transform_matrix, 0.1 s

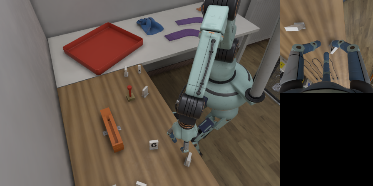R 345 290 105, 0 0 -100, -68 74 0, 36, tips 0 -26 146, 23 13 147, -22 13 147. Base. Camera 635 603 879, -23 -62 -75, -92 38 -3
matrix: -0.736 -0.677 0.002 0.345 -0.677 0.736 -0.004 0.290 0.001 -0.004 -1.000 0.105; gripper: 0.036; thumb: 0.000 -0.026 0.146; index: 0.023 0.013 0.147; middle: -0.022 0.013 0.147
base: 0.000 0.000 0.000

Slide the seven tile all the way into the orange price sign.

matrix: -0.735 -0.678 0.003 0.335 -0.678 0.735 -0.003 0.319 0.000 -0.004 -1.000 0.103; index: 0.023 0.013 0.146; middle: -0.022 0.013 0.146
